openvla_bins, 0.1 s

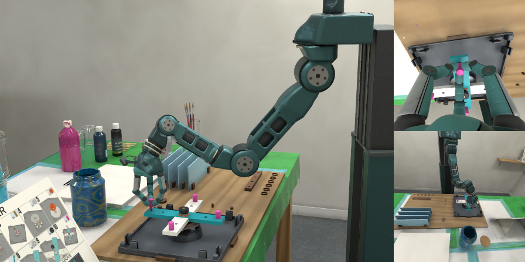R -145 219 1662, 3 97 25, 83 -16 53, 10, tips 0 -12 152, 12 7 152, -13 7 151. Base. Camera 753, -3 -97 -25

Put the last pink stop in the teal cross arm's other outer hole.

128 130 129 128 128 128 0 128 128 128 128 128 128 128 128 128 128 128 128
